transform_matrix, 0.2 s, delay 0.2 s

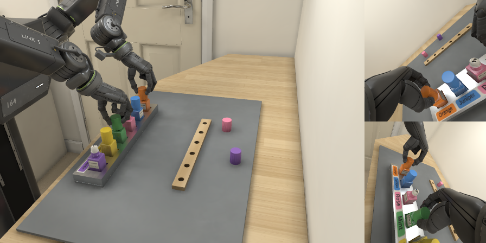R 416 -33 97, -2 -2 -100, 74 67 -2, 20, tips 11 23 104, 20 55 105, 5 55 105, -9 35 47, -18 35 43. L 418 147 100, -1 0 -100, -100 -9 1, 19, tips 14 -23 104, 19 -55 105, 5 -55 105, -8 -34 48, -18 -34 44. Base. Camera 786 -661 499, -25 83 -51, 96 27 -3
right matrix: -0.673 0.740 -0.017 0.416 0.740 0.673 -0.015 -0.033 0.000 -0.022 -1.000 0.097; gripper: 0.020; thumb: 0.011 0.023 0.104; index: 0.020 0.055 0.105; middle: 0.005 0.055 0.105; ring: -0.009 0.035 0.047; little: -0.018 0.035 0.043
left matrix: 0.088 -0.996 -0.005 0.418 -0.996 -0.088 -0.001 0.147 0.000 0.005 -1.000 0.100; gripper: 0.019; thumb: 0.014 -0.023 0.104; index: 0.019 -0.055 0.105; middle: 0.005 -0.055 0.105; ring: -0.008 -0.034 0.048; little: -0.018 -0.034 0.044
base: 0.000 0.000 0.000

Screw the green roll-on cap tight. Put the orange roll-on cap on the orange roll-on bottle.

right matrix: 0.278 0.960 -0.003 0.419 0.960 -0.278 -0.004 -0.032 -0.005 -0.002 -1.000 0.097; gripper: 0.005; thumb: 0.015 0.046 0.096; index: 0.018 0.043 0.102; middle: 0.005 0.045 0.101; ring: -0.009 0.036 0.047; little: -0.018 0.035 0.042
left matrix: -0.795 -0.607 -0.002 0.418 -0.607 0.795 0.003 0.149 0.000 0.003 -1.000 0.098; gripper: 0.005; thumb: 0.015 -0.044 0.097; index: 0.018 -0.043 0.101; middle: 0.005 -0.043 0.100; ring: -0.008 -0.035 0.048
